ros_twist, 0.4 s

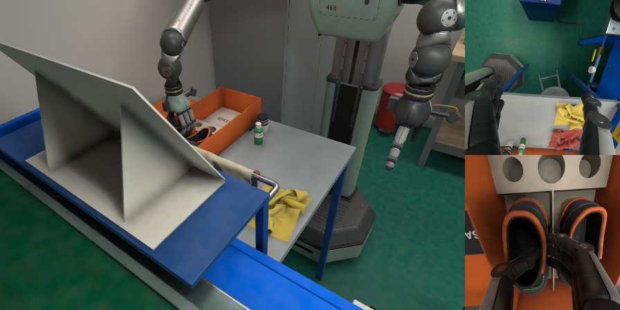R 631 -373 94, 2 3 -100, -2 100 3, 4, tips 0 -10 142, 23 12 145, 0 12 145, -23 12 145. L 521 313 215, 0 -1 -100, 100 1 0, 126, tips 0 76 145, 23 -74 147, 0 -74 147, -23 -74 147. Base. Camera 1274 372 711, -62 -49 -61, -59 80 -5

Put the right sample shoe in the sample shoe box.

right_twist: {linear: {x: -0.001, y: 0.000, z: -0.026}, angular: {x: -0.01, y: -0.01, z: 0.02}}
right_gripper: {position: 0.000}
right_thumb: {thumb_x: 0.000, thumb_y: 0.000, thumb_z: 0.000}
right_index: {index_x: 0.000, index_y: 0.000, index_z: 0.000}
right_middle: {middle_x: 0.000, middle_y: 0.000, middle_z: 0.000}
right_ring: {ring_x: 0.000, ring_y: 0.000, ring_z: 0.000}
left_twist: {linear: {x: 0.000, y: 0.000, z: 0.000}, angular: {x: 0.00, y: 0.00, z: 0.00}}
left_gripper: {position: 0.126}
left_thumb: {thumb_x: 0.000, thumb_y: 0.000, thumb_z: 0.000}
left_index: {index_x: 0.000, index_y: 0.000, index_z: 0.000}
left_middle: {middle_x: 0.000, middle_y: 0.000, middle_z: 0.000}
left_ring: {ring_x: 0.000, ring_y: 0.000, ring_z: 0.000}
cmd_vel: {linear: {x: 0.000, y: 0.000}, angular: {z: 0.000}}
